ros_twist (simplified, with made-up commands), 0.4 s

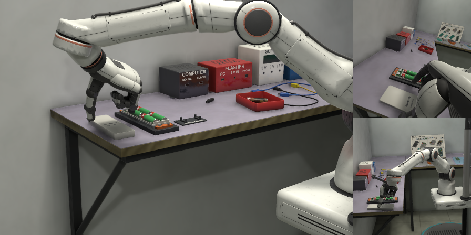R 598 383 53, 39 -8 -92, -11 -99 3, 65, tips 22 8 177, 21 125 178, 9 62 105, -14 57 93, -30 56 84. Camera -713 1162 471, 77 -58 -28, -61 -80 0

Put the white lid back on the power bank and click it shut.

twist: {linear: {x: 0.001, y: 0.007, z: -0.015}, angular: {x: 0.00, y: 0.00, z: 0.00}}
gripper: {position: 0.057}
thumb: {thumb_x: 0.000, thumb_y: 0.001, thumb_z: 0.000}
index: {index_x: 0.000, index_y: -0.002, index_z: 0.000}
middle: {middle_x: -0.001, middle_y: 0.000, middle_z: 0.001}
ring: {ring_x: 0.000, ring_y: 0.000, ring_z: 0.000}
little: {little_x: 0.000, little_y: 0.000, little_z: 0.000}
